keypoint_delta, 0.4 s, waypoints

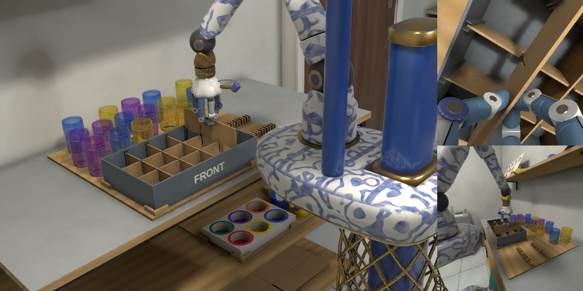R -64 664 1557, 1 100 3, -71 3 -70, 0, tips 0 -9 146, 5 5 145, -5 4 145. Base. Camera 803, -2 43 90, 100 5 0

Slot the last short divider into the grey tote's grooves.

R500503500499500501499500501t500499500i500500500 B500500500
